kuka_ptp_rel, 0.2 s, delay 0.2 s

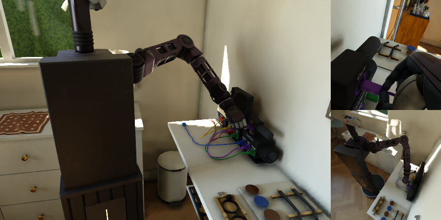R joints 116 57 109 103 -13 6 -38, -85 -612 140, -16 -45 -88, -97 24 6, 0, tips 13 30 91, 16 45 92, 5 38 53, -8 36 48, -19 34 43. Torso joints 744. Base. Camera -772 23 592, 86 -33 -39, -36 -93 1

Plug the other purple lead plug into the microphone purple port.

PTP_REL {A1 0.01, A2 0.58, A3 -0.07, A4 -0.77, A5 -0.65, A6 -0.56, A7 -0.59}
SET_base({forward 0.1, left 0.3, turn_left 0.01})
